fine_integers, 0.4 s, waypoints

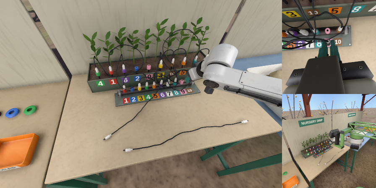R 907 -160 115, 49 -3 -87, 8 -99 9, 11. Base. Head -12 50. Camera 518 179 536, 63 -13 -77, -21 -98 0
90707,-15986,11492,29755,1550,7795,1112,0,0,0,-2086,8724

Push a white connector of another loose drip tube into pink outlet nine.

94379,-15879,9425,29932,-48,9324,1,6,5,4,-2083,8723
